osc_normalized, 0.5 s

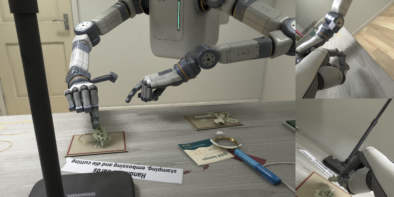R 568 114 55, 34 62 -71, 41 58 71, 0, tips 15 39 124, 17 50 125, 7 45 64, -10 42 58, -22 41 53. L 367 112 33, 19 -25 -95, -61 73 -31, 0, tips 33 -78 95, 29 -110 122, 6 -41 64, -10 -38 59, -22 -37 55. Camera 904 551 296, -73 -60 -32, -63 78 -2

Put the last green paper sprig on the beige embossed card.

[-0.021, -0.028, -0.107, 0.000, 0.000, 0.000, 1.00, 0.000, 0.000, 0.000, 0.000, 0.000, 0.000, 0.000, 0.000, 0.000, 0.000, 0.000, 0.000, 0.000, 0.000, 0.000, 0.000, 0.000, 0.000, 0.000, 0.000, 0.000, 1.00, 0.000, 0.000, 0.000, 0.000, 0.000, 0.000, 0.000, 0.000, 0.000, 0.000, 0.000, 0.000, 0.000, 0.000, 0.000]
